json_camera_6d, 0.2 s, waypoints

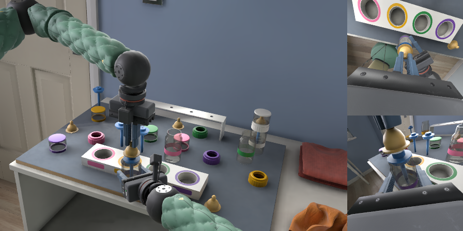R -121 162 990, -48 -22 85, 87 -17 45, 54. L -113 71 940, -7 89 45, 93 22 -30, 11. Base. Camera 675, 6 -89 -45
{"right": {"position": [-0.121, 0.162, 0.990], "rotation": [-0.042, -0.960, -0.278, 0.875, -0.170, 0.454], "gripper": 0.054}, "left": {"position": [-0.113, 0.071, 0.940], "rotation": [0.367, -0.402, 0.839, 0.928, 0.222, -0.299], "gripper": 0.011}, "base": [0.000, 0.000, 0.000]}

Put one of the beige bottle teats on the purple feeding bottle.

{"right": {"position": [-0.121, 0.162, 0.990], "rotation": [-0.044, -0.960, -0.277, 0.874, -0.171, 0.454], "gripper": 0.050}, "left": {"position": [-0.113, 0.082, 0.946], "rotation": [0.367, -0.402, 0.839, 0.928, 0.221, -0.300], "gripper": 0.008}, "base": [0.000, 0.000, 0.000]}
